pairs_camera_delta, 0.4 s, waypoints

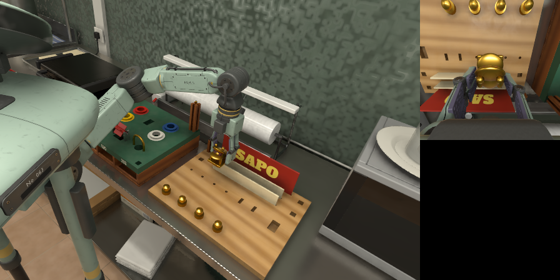R 39 39 878, -10 80 59, -79 -42 44, 54. Base. Camera 704, 11 -80 -59

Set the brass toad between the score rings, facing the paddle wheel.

position x=-111 y=-76 z=+71 rotation rx=-0.2 ry=-0.3 rz=+0.4 grip=-9 | base forward=+0 left=+0 turn_left=+0.0
